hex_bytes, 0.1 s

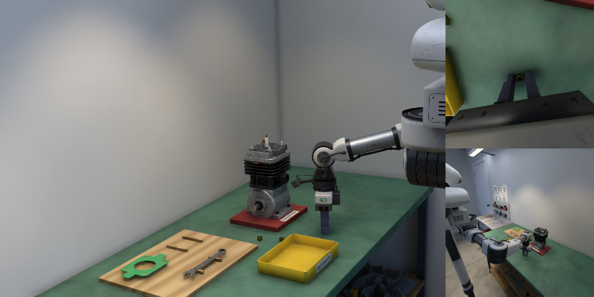R 263 668 1621, 0 100 0, 22 0 98, 22. Base. Camera 680, -1 25 97, 100 6 0

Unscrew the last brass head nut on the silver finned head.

7FF8017B47FF7FF859CCB800800800
